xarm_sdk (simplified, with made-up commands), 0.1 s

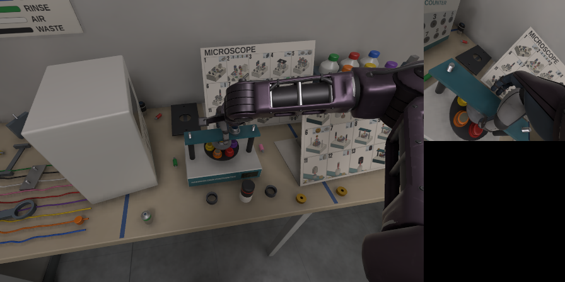R 517 -132 153, 0 0 -100, 100 -5 0, 54, tips 13 6 105, 20 73 106, 5 73 105, -8 34 56, -18 33 50. Base. Head -12 48. Camera 129 -19 564, 65 -14 -74, -21 -98 0
arm.set_servo_cartesian([516.6, -132.5, 152.6, -179.7, -0.1, 86.9])
arm.set_gripper_position(574)
arm.move_thumb(12.6, 5.8, 104.5)
arm.move_index(20.2, 73.0, 105.8)
arm.move_middle(4.9, 72.8, 105.2)
arm.move_ring(-8.2, 33.9, 55.6)
arm.move_little(-18.3, 33.1, 50.1)
base.move(0.0, 0.0, 0.0)
head.move(-11.9, 47.9)

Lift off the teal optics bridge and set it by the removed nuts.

arm.set_servo_cartesian([515.7, -132.0, 149.0, -179.8, -0.2, 86.9])
arm.set_gripper_position(578)
arm.move_thumb(12.7, 5.5, 104.5)
arm.move_index(20.2, 73.2, 105.8)
arm.move_middle(4.9, 73.0, 105.2)
arm.move_ring(-8.2, 33.8, 55.0)
arm.move_little(-18.0, 33.2, 49.4)
base.move(0.1, 0.0, 0.0)
